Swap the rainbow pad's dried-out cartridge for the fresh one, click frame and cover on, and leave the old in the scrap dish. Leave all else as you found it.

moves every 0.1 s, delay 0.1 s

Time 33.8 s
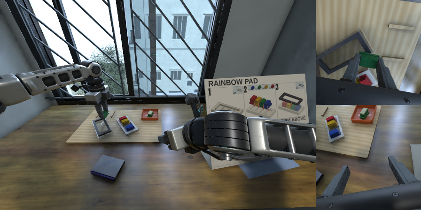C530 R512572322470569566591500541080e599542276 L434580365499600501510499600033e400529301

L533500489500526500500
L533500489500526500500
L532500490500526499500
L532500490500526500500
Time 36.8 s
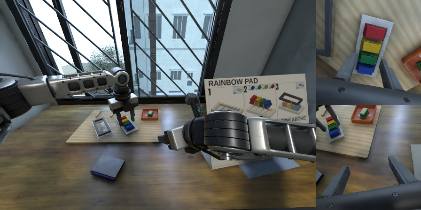C530 R512572322470569566591500541080e599542276 L464584355499600501580500560048e409531308

L473479496
L461488493
L455495492e470501477
L457500493500500500500e473501477
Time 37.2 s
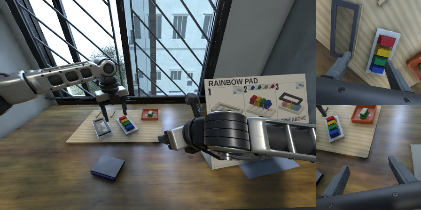C530 R512572322470569566591500541080e599542276 L451576353500600500580500560070e402529303

L462502494
L473503496
L484505498
L493505499
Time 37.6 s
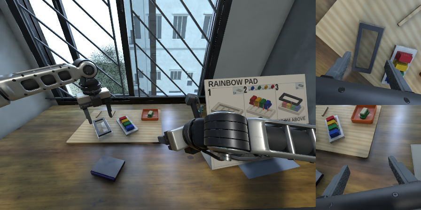C530 R512573322470569566591500541080e599542276 L436577350500600500580500560070e392530294

L498503499
hold
hold
hold
L500504500
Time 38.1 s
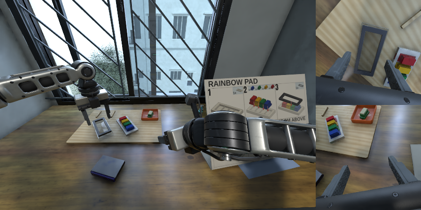C530 R512573322470569566591500541080e599542276 L435579350500600500580500560070e391531293

L500509500
L500514500
L500517500
L500514500
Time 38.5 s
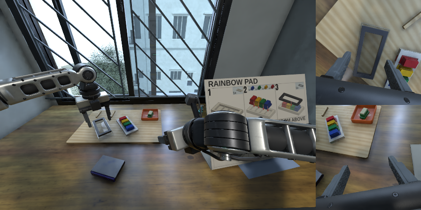C530 R512573322470569566591500541080e599542276 L435582350500600500580500560070e391532293

L500509500
hold
L500501500
hold
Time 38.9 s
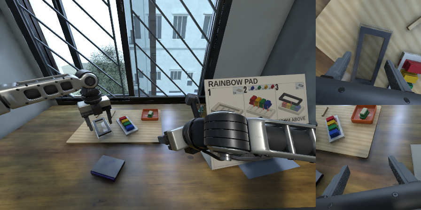C530 R512573322470569566591500541080e599542276 L435586350500600500580500560070e391533293

hold
L499500500500500499460
L499500500500500499460
L500500500500500500460
L501500500500500500490
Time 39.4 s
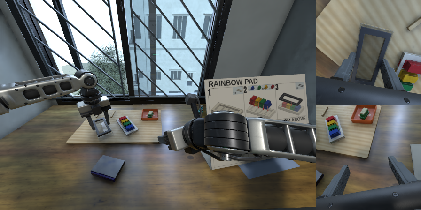C530 R512573322470569566591500541080e599542276 L435587350501600500580500560051e391533293

L500497500500500500490
L500492500500500500490
L506488502
L517486505
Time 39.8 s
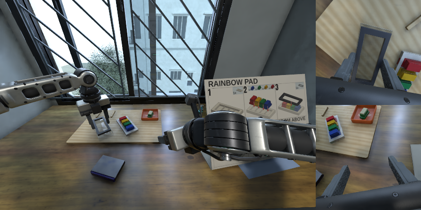C530 R512573322470569566591500541080e599542276 L435584350500600500580500560052e391533293

L530489508
L542495512e527491524
L545500513500500501500
L540501512
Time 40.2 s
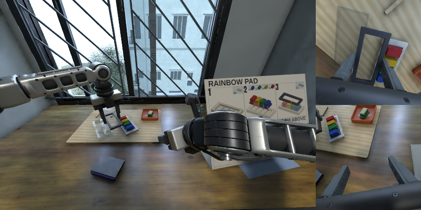C530 R512572322470569566591500541080e599542276 L450580354500600500580500560052e399529300

L529503508
L517505505
L509505503
hold
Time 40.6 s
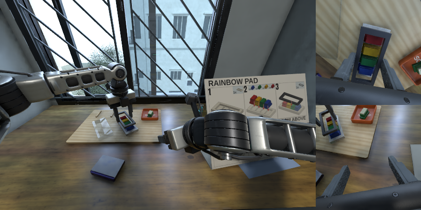C530 R512572322470569566591500541080e599542276 L461582358499600500580501560052e409529308

hold
hold
L500504499
L500508499
L499512500
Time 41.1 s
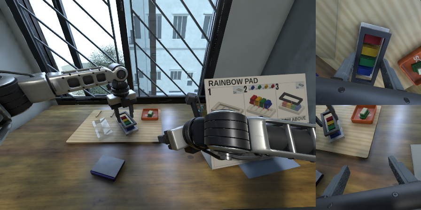C530 R512572322470569566591500541080e599542276 L462582358500600500580500560052e409529308

L499514501
L500512500
L500508500
L500504500
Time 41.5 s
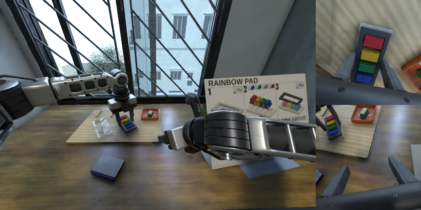C530 R512572322470569566591500541080e599542276 L462588358500600500580500560052e409532308

hold
hold
L500501500
L500499500
L500497500
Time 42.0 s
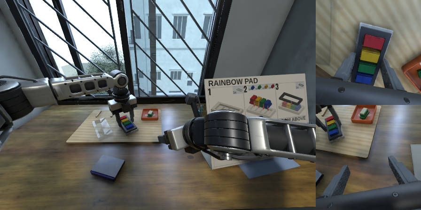C530 R512572322470569566591500541080e599542276 L462589358500600500580500560052e409532308

L500495500
hold
hold
hold
